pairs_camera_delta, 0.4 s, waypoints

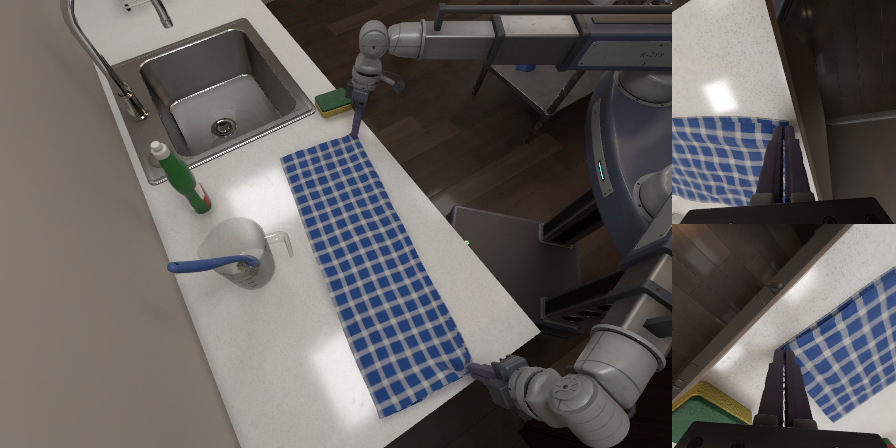R 53 -255 893, -12 62 78, -29 73 -62, 2. L 269 283 623, -15 24 96, 34 92 -18, 2. Camera 1623, -2 -44 -90

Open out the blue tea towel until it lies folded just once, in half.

R: position x=+1 y=-2 z=+1 rotation rx=-0.4 ry=-0.2 rz=+0.1 grip=+23 | L: position x=+1 y=+2 z=-1 rotation rx=+0.0 ry=+0.0 rz=+0.0 grip=+23
